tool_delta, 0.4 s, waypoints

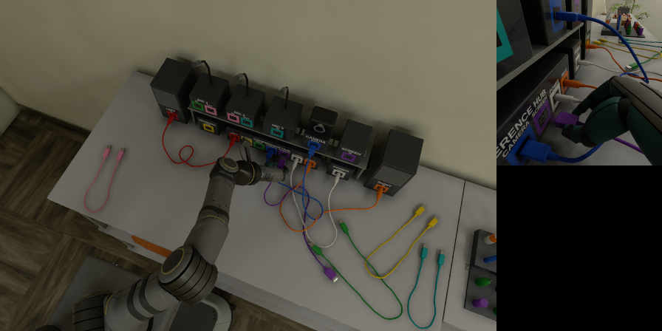R 84 965 448, 30 72 63, 89 3 -46, 7, tips 13 25 104, 13 53 105, 6 38 52. Base. Camera 1000, -1 91 42, 100 1 0

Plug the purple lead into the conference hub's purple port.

R506498506500500501493t501511497i502489497m500500500 B500500500
